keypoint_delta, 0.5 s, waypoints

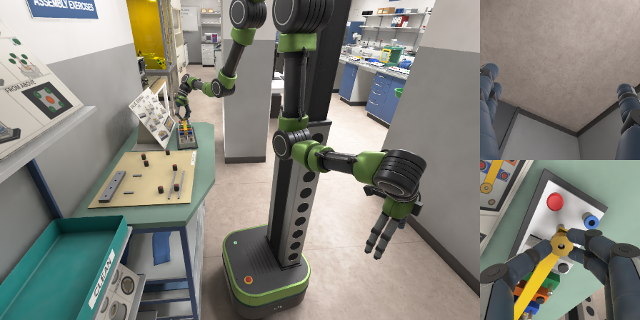R -363 551 1478, 0 100 0, 66 0 75, 15, tips 0 -17 144, 12 16 146, -12 15 146. L 399 479 430, 6 100 -4, 81 -2 59, 126, tips 0 75 145, 12 -74 147, -12 -74 147. Base. Camera 649, 1 51 86, 100 -2 0

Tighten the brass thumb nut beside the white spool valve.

R502499501501499515490499482t500517493i500487496m500488495 L500500500 B500500500
